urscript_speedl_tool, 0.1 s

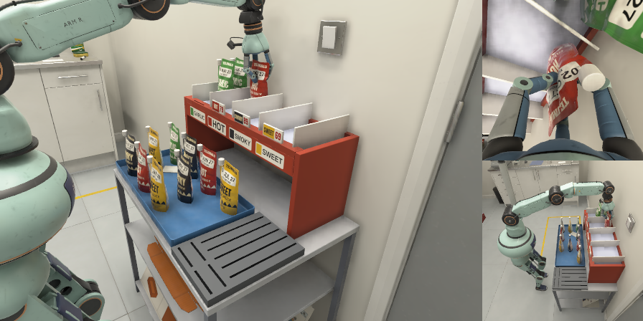R 66 204 1081, 16 98 11, 80 -20 56, 18, tips 0 -16 147, 14 8 146, -17 9 146. Base. Camera 571, 1 44 90, 100 -2 0

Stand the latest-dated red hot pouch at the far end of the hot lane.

speedl(in_tool([-0.004, -0.003, 0.010, 0.00, 0.02, -0.09]), a=5)
rq_move(250)
set_thumb([0.000, 0.000, 0.000])
set_index([0.000, 0.000, 0.000])
set_middle([0.000, 0.000, 0.000])
set_base([0.000, 0.000, 0.00])
